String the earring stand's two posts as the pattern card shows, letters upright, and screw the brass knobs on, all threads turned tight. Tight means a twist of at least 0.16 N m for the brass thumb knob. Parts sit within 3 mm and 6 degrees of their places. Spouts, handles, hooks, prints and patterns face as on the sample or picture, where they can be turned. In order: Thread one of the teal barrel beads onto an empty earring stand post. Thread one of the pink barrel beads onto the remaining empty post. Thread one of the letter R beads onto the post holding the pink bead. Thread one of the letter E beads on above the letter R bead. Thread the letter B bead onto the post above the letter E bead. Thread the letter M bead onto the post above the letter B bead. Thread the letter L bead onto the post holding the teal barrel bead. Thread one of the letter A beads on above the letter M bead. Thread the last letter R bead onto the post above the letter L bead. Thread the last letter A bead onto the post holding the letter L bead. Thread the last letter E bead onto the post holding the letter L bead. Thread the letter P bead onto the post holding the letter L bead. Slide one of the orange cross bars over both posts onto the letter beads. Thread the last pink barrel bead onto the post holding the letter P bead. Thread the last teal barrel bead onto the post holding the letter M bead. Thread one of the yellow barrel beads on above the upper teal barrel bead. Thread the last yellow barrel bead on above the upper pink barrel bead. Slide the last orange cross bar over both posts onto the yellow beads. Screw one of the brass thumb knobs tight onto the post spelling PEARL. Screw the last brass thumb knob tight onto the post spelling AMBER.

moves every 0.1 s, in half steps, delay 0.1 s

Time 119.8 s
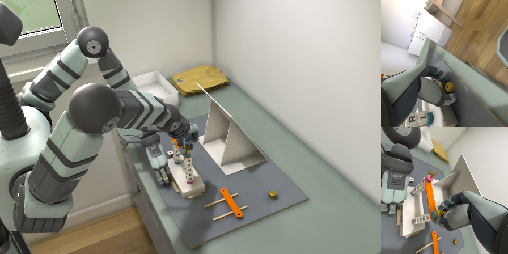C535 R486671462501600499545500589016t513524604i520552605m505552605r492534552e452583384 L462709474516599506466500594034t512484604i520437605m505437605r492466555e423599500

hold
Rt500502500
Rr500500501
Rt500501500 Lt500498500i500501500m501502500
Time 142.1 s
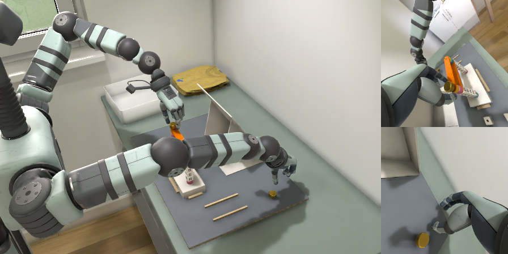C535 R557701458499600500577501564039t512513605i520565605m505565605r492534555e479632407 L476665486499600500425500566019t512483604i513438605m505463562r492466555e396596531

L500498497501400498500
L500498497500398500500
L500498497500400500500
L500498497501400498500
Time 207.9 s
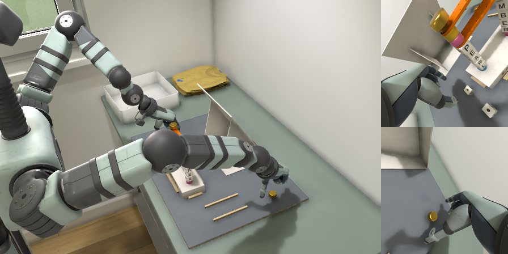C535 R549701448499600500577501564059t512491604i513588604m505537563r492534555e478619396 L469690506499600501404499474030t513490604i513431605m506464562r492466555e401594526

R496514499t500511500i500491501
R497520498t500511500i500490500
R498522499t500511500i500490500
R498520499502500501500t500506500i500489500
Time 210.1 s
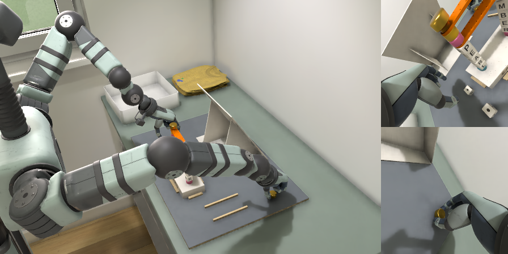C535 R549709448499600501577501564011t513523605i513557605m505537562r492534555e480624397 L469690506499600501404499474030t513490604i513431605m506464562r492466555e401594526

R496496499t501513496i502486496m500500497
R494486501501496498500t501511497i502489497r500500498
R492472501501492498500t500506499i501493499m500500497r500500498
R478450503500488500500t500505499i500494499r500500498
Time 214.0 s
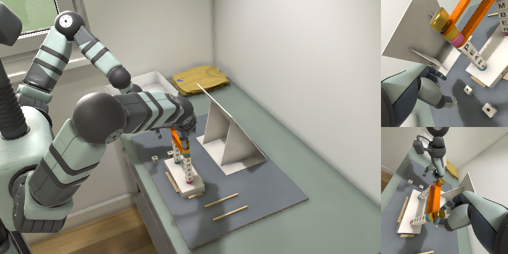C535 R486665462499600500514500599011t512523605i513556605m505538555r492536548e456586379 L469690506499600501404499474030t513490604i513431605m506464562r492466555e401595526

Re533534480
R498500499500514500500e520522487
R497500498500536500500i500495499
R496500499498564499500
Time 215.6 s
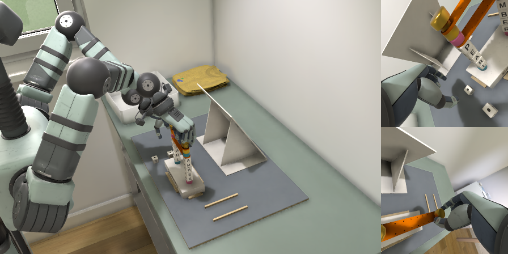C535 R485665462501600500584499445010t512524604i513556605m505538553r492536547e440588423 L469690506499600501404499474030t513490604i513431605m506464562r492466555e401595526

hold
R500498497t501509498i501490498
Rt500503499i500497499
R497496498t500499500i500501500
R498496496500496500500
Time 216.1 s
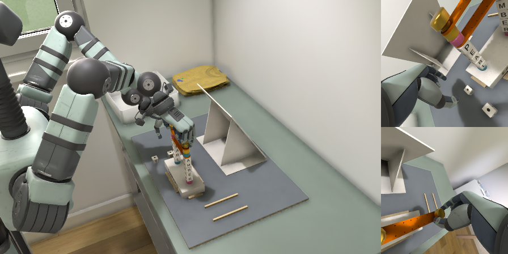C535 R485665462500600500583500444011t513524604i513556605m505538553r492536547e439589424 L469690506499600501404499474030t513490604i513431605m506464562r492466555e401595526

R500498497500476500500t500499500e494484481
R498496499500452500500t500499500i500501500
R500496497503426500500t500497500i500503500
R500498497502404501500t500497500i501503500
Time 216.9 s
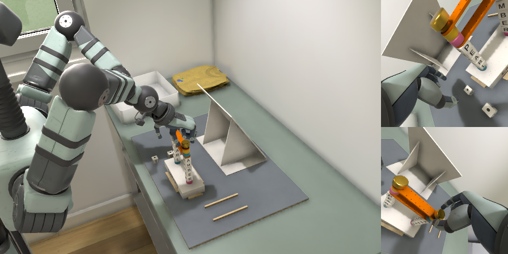C535 R486664462499600500594501534018t513519604i514561605m505537555r492535549e446580396 L469690506499600501404499474030t513490604i513431605m506464562r492466555e401595526

R498500499500392500500m500500504r500499504
R500500497500392500500t500499500r500500503e557550428
R498498499502392501500m500500502
R498498499502392501500
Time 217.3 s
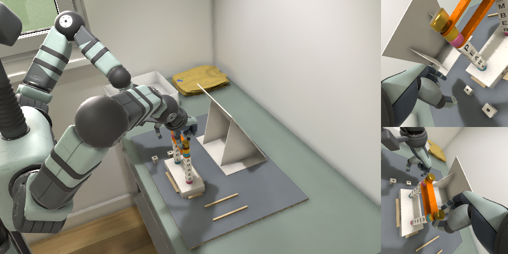C535 R485664462499600500540501592019t512518604i513561605m505536561r492533555e457588377 L469690506499600501404499474030t513490604i513431605m506464562r492466555e401595526

R500498500501392498500
R497500500501392498500
R497500500500392500500
R498500499500392500500
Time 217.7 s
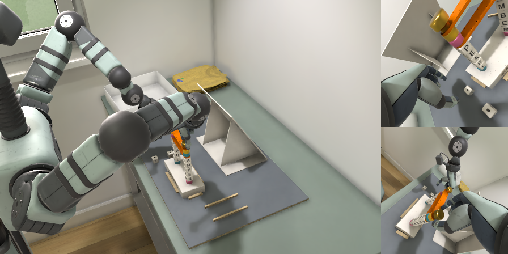C535 R486664462499600500461500592019t512517604i513561605m505536562r492534555e465595379 L469690506499600501404499474030t513490604i513431605m506464562r492466555e401594526

R496500499500394500500
R496500499500392500500
R496498499500392500500
R497498498500394500500
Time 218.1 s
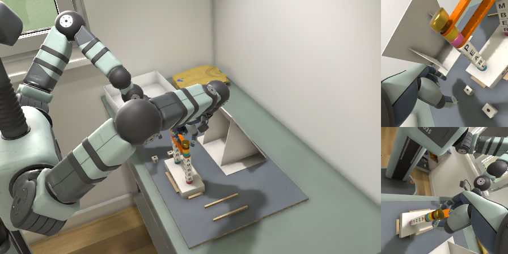C535 R486664462499600500406499535019t512517604i513561605m505536562r492534555e468600398 L469690506499600501404499474030t513490604i513431605m506464562r492466555e401594526

R497498498498394499500
R497500498498398499500
R497500498500414500500e477518560
R498498496500438500500
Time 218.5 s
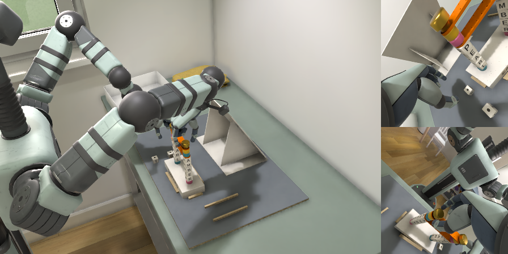C535 R486664462500600499409499458019t512517604i513561605m505536562r492534555e465606417 L469690506499600501404499474030t513490604i513431605m506464562r492466555e401594526

R498496496500468500500
hold
hold
hold
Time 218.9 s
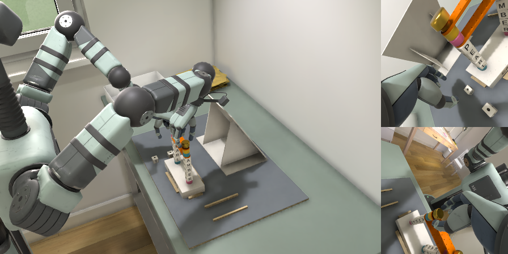C535 R486664462499600499426499433019t512517604i513561605m505536562r492534555e462607422 L469690506499600501404500474030t513490604i513431605m506464562r492466555e401594526

R497500498
R498500496t500503500i500496500
R499502494t500505500i500495500
Ri500495500
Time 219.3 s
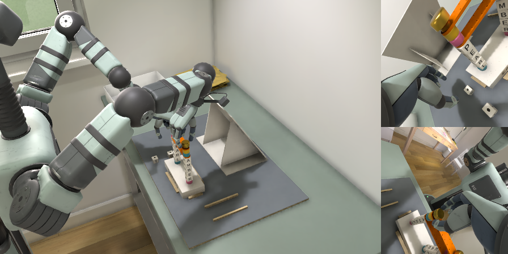C535 R486664462499600499425499433017t512518604i513559606m505536562r492534555e462607422 L469690506499600501404499474030t513490604i513431605m506464562r492466555e401595526

Rt500504500i500495500
R500500497t500504500i500494500
Rt501500500i500498499
R498500496500512500500t501503499i501495498m500500498r500500499
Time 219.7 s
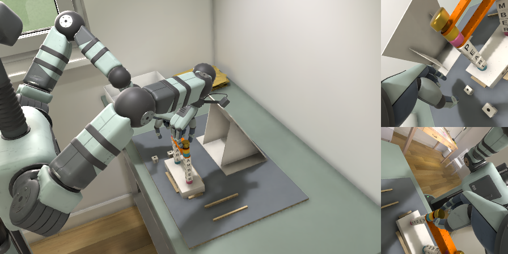C535 R486665462499600499425499433011t512522604i513556606m505536562r492534555e462607421 L469690506499600501404499474030t513490604i513431605m506464562r492466555e401595526

R500500497500534500500r500500498
R500500497500562500500t500505499i500494499m500500497r500500497
R500500497500588500500
R498500496500602500500m500500498r500501498
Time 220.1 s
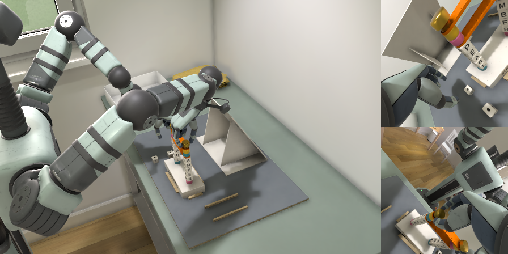C535 R486665462499600499407499462011t512522604i513556605m506536560r492534553e464606417 L469690506499600500404499474030t513490604i513431605m506464562r492466555e401595526

R497500498500606500500m500500498
R498500499500606500500
R498500499500606500500
R498500499501606498500 L498498499
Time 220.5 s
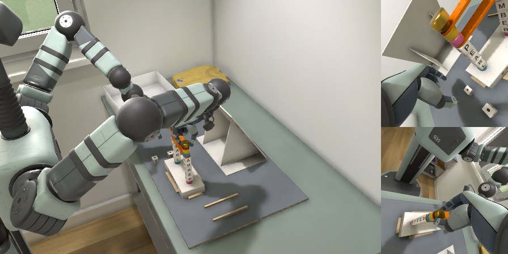C535 R486665462499600499408499540011t512522604i512555606m506536558r492535552e468601400 L469690506499600501404499474030t513490604i513431605m506464562r492466555e401595526

R500500497501606498500
R500500497500606500500e486484419
R498500499500608500500
R498500499500608500500
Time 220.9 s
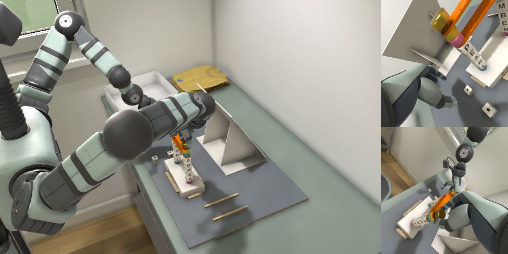C535 R486665462499600499466500594011t511523604i512556606m506536558r492535552e465595380 L469690506499600501404499474030t513490604i513431605m506464562r492466555e401595526

R498500499500608500500
R498500499498608499500
R498500499498608499500e464460545
R498500499498606499500
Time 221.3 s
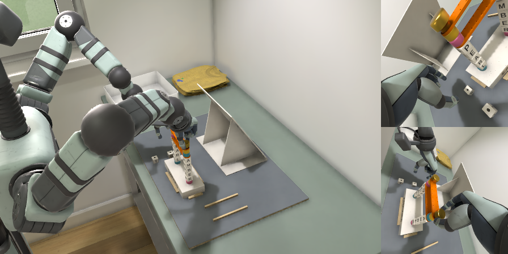C535 R486665462499600500545501589011t512523604i512557606m506536558r492535552e458589376 L469690506499600501404499474030t513490604i513431605m506464562r492466555e401595526

R498502499498606499500
R498502499498608499500
R498500499498610499500
R498500499500610500500
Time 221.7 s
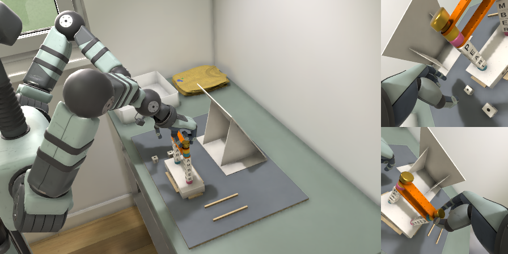C535 R486665462500600500595500530011t513523604i512556606m506536558r492535552e448581394 L469690506499600501404499474030t513490604i513431605m506464562r492466555e401594526

R500500497500608500500
R500500497500596500500
R498500499500576500500e491540578
R497500498500548500500
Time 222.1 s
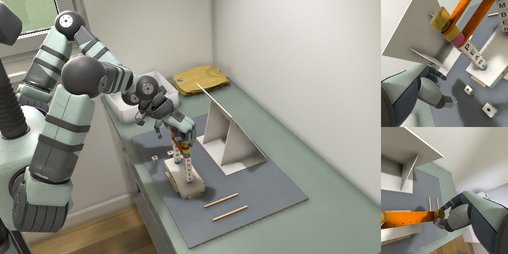C535 R486665462500600500590500456011t512522604i512555606m506536558r492535552e439585418 L469690506499600501404499474030t513490604i513431605m506464562r492466555e401594526

R497500498500520500500e506518522
hold
hold
hold
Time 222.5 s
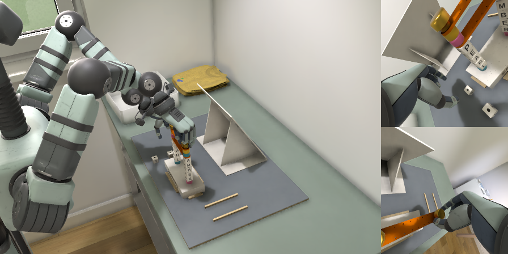C535 R486665462500600500582500443011t512522604i512556606m506536558r492535552e440589424 L469690506499600501404499474030t513490604i513431605m506464562r492466555e401594526

Rt500502500i500497500
Rt500499500i500499500
R498498496i500500499
R500498497500496500500t500499500i500500499
R498498499501476498500t500499500i500501500e496486482
R497496498501452498500t500498500i500501500
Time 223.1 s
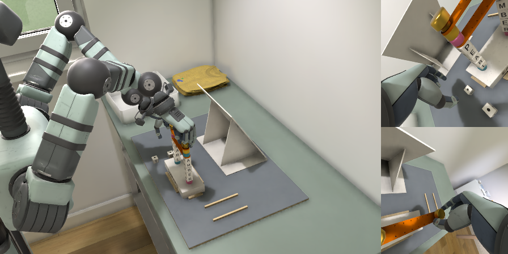C535 R486665462500600500584500446013t512521604i512557605m506536558r492535552e440589424 L469690506499600500404499474030t513490604i513431605m506464562r492466555e401594526

R498496496500424500500t500495500i500505500
R501498496500404500500t500497500
R500500497502396501500i500504500m500500501r500500501
R500500497502394501500i500501500m500500503r500499502
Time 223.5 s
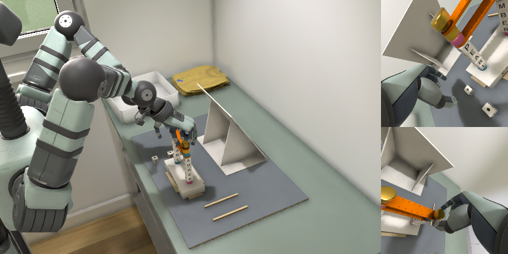C535 R486665462500600500600500504019t512518604i512562605m506536558r492535552e442582409 L469690506499600501404500474030t513490604i513431605m506464562r492466555e401594526

R497498498500392500500m500500504r500499503
R497498498500392500500i500499500e560532387
R500500497502392501500t501499500r500500502
R501500498502392501500
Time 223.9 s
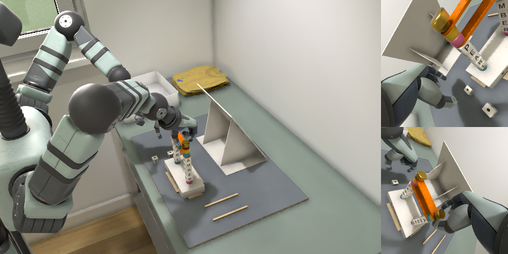C535 R485665462499600500566501575019t512518604i512562605m506536561r492534554e452583384 L469690506499600501404500474030t513490604i513431605m506464562r492466555e401595526

R500498497501392498500m500500501
R498498499501392498500
R497498500501392498500
R497500500500392500500
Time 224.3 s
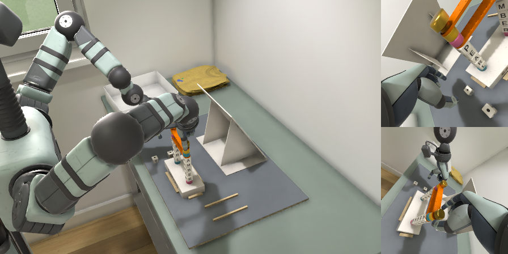C535 R486665461499600500491500600020t513517604i512562605m506536562r492534555e462593374 L469690506499600501404499474030t513490604i513431605m506464562r492466555e401595526

R497500500500392500500
R498500499500392500500
R497498498500392500500
R496498499500392500500
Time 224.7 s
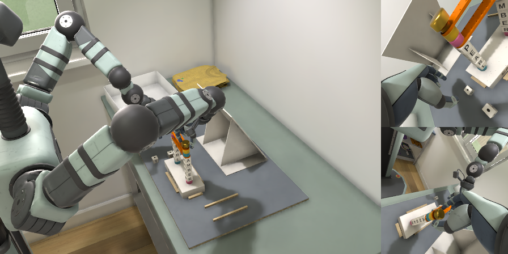C535 R486665462499600500421499562020t513517604i512562605m506536562r492534555e467598388 L469690506499600501404499474030t513490604i513431605m506464562r492466555e401595526

R496500499500394500500
R497500498500394500500
R497498498498392499500
R497498498498398499500e477524580
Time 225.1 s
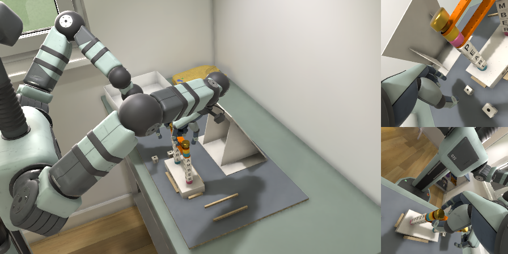C535 R486665462499600500401499485020t513517604i512562605m506536562r492534555e467604408 L469690506499600501404499474030t513490604i513431605m506464562r492466555e401594526

R497498498500416500500
R497500498500438500500
R498500496500468500500
R498500496500490500500
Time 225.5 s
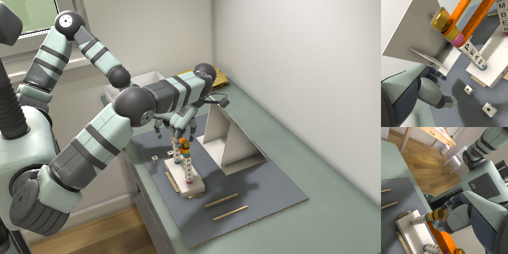C535 R486665462500600499425499434020t513517604i512562605m506536562r492534555e462607421 L469690506499600501404499474030t513490604i513431605m506464562r492466555e401594526

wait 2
R500498497
hold
Rt500503500i500496500
R500500497t500505500i500494500
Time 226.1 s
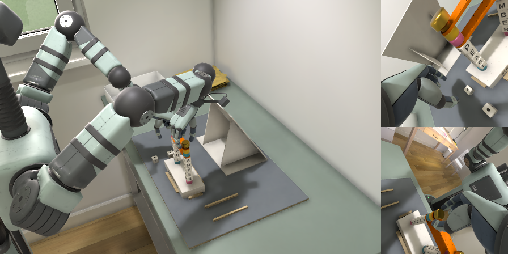C535 R486665462500600499426499433020t513517604i512562605m506536562r492534555e462607422 L469690506499600501404499474030t513490604i513431605m506464562r492466555e401594526

R500502497i500494500
Rt500504500i501494500
Rt500503500i501499500
Rt499503500
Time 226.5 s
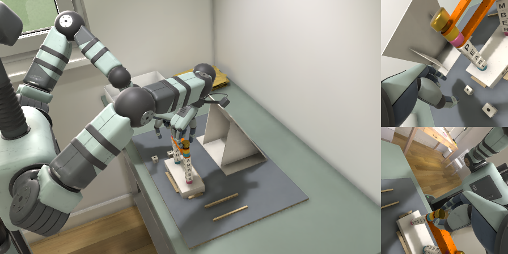C535 R486665462500600499426499433012t513522604i512557606m506536562r492534555e462607422 L469690506499600501404499474030t513490604i513431605m506464562r492466555e401594526

R500500497500512500500t500501500i500495499
R498500496500534500500t500503499i500492498m500500498r500500498
R498500496500562500500
R498500499500588500500m500500497r500500497
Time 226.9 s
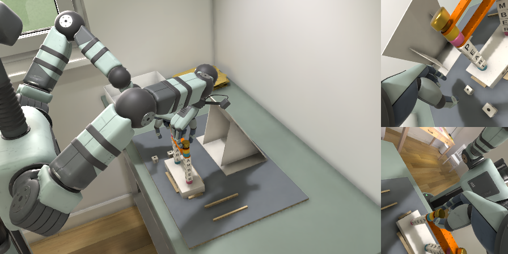C535 R486665462500600499418499442011t512522604i513556606m506536562r492534555e463607420 L469690506499600500404499474030t513490604i513431605m506464562r492466555e401594526

R498500499500602500500i501494499
R500500497501606498500m500500498r500501498
R498498499501608498500m500500498
R498498499500608500500
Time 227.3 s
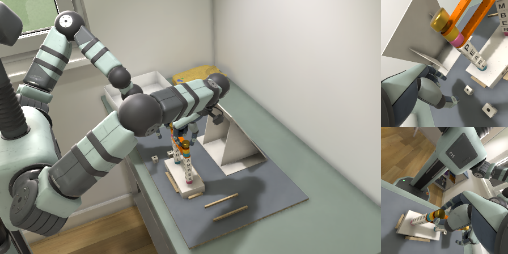C535 R486665462499600499401500510011t512523604i513556606m506536559r492534552e467602405 L469690506499600501404499474030t513490604i513431605m506464562r492466555e401594526

R500500497500608500500
R500500497501606498500e495484406
R500500497501608498500
R500500497500608500500
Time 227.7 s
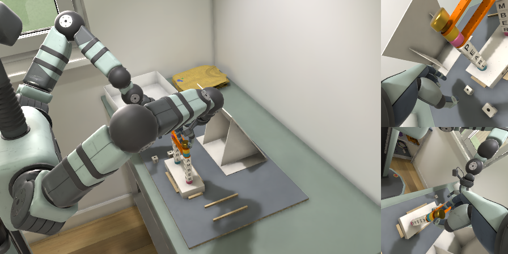C535 R486665462499600499439500579011t512522604i513555606m506536558r492535551e467597384 L469690506499600501404499474030t513490604i513431605m506464562r492466555e401594526

R500500500500608500500
R500500500500608500500
R500500497501606498500
R500500497498606499500
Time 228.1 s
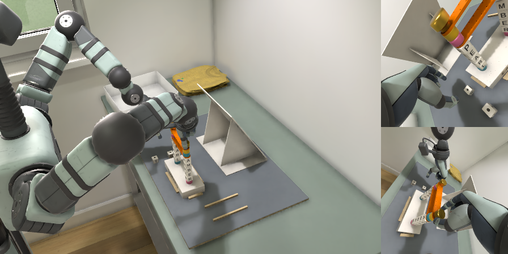C535 R486665462499600499516501599011t512522604i513556606m506536558r492535551e462592374 L469690506499600501404499474030t513490604i513431605m506464562r492466555e401594526

R498500499498608499500
R498500499500608500500
R498500499500608500500
R500500497500610500500
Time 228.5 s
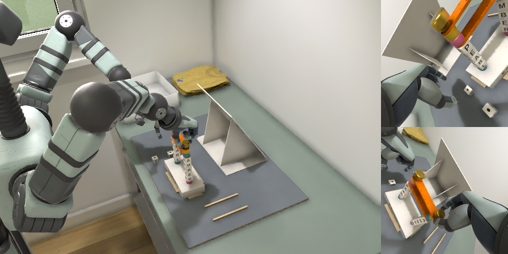C535 R486665462499600500582501557011t513522604i513556606m506536558r492535551e451582388 L469690506499600501404499474030t513490604i513431605m506464562r492466555e401594526

R500500497498610499500t501504500e461512618
R500500497498608499500
R497500498501596498500
R497500498501576498500
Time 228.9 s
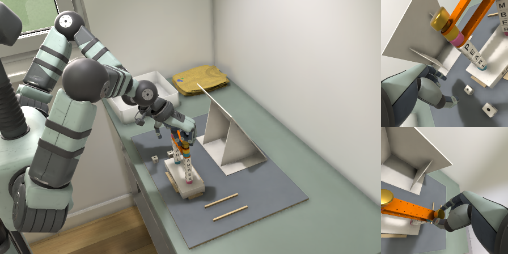C535 R486665462500600500598500479011t513522605i513555606m506536557r492535551e442584413 L469690506499600501404499474030t513490604i513431605m506464562r492466555e401595526

R497500498500548500500
R497500498500520500500
hold
hold
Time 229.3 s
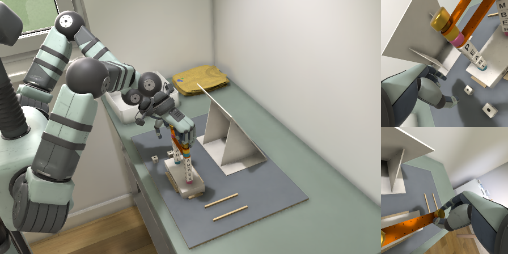C535 R486665462500600500582500443011t513522605i513555606m506536557r492535551e439589424 L469690506499600501404499474030t513490604i513431605m506464562r492466555e401595526

Rt501502499i500497499
R500498497t499500500i500499500
Rt500499500i500501500
R500498497500496500500t500499500
R498498499500478500500t500499500i500501500
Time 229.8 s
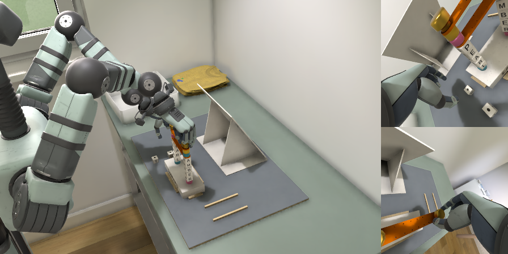C535 R486665462500600500582500443012t513522605i513557606m506536557r492535551e439589424 L469690506499600501404499474030t513490604i513431605m506464562r492466555e401595526

R497498498500452500500t500498500i500501500
R498498496500424500500t500495500i500505500
R499498494502404501500t500496500i500506499m500500502r500499502
R498498496502396501500i500503500m500500504r500499503
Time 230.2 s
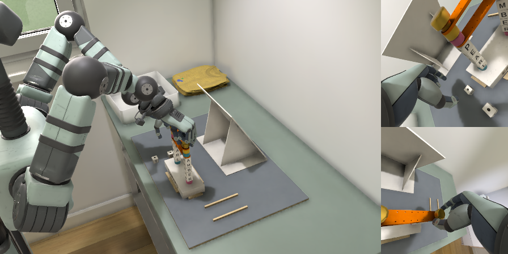C535 R486665462500600499597500475016t513519605i513559606m506536557r492535551e441584414 L469690506499600500404499474030t513490604i513431605m506464562r492466555e401595526

R500498497502392501500r500499503e550498383
R498500499500392500500i500499500r500500502
R500500497501394498500m499500501
R500498497502394501500r500500501
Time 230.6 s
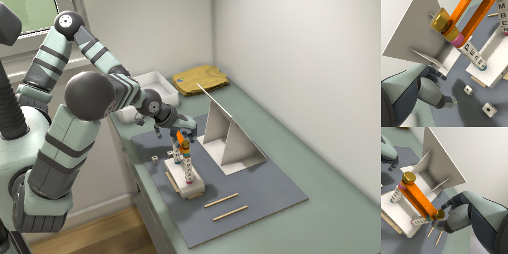C535 R486665462499600500585501552020t513517605i513562606m506536561r492534554e450582390 L469690506499600501404499474030t513490604i513431605m506464562r492466555e401595526

R498498499500392500500m500500501
R498498499501390498500
R498498499500392500500
R500500500500392500500
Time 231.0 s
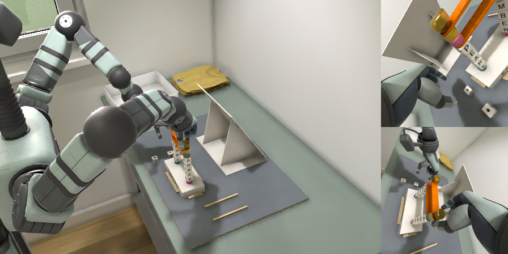C535 R486665461499600500521501598020t513517605i513562605m505536562r492534555e460591375 L469690506499600501404499474030t513490604i513431605m506464562r492466555e401595526

R499500502500392500500
R497500500500392500500
R497500498500392500500
R497498498500392500500
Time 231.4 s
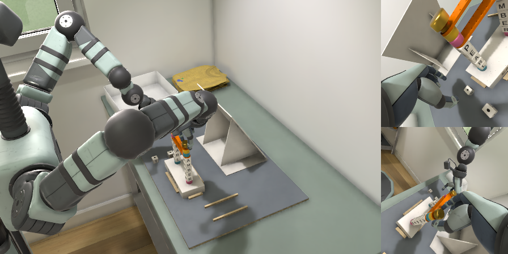C535 R486665462499600499444500583020t513517605i513562605m506536562r492534555e466596383 L469690506499600501404499474030t513490604i513431605m506464562r492466555e401594526

R496498499500394500500
R496500499500394500500
R497500498500392500500
R497498498500392500500e484530591
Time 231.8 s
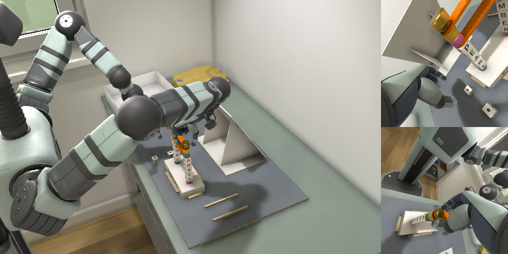C535 R486665462500600499401500516020t513517605i513562605m506536562r492534555e467602403 L469690506499600501404499474030t513490604i513431605m506464562r492466555e401594526

R497498498499398502500
R497498498497416500500
R498500496498440499500
R498500496500468500500
